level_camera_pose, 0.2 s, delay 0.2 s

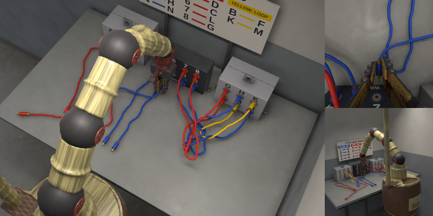R 30 1407 899, -1 100 -1, -88 0 47, 15. Base. Camera 1450, 2 87 50, 100 -2 0
R507852475499600499412500547015 B500500500

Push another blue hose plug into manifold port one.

R508857474499600499411500546014
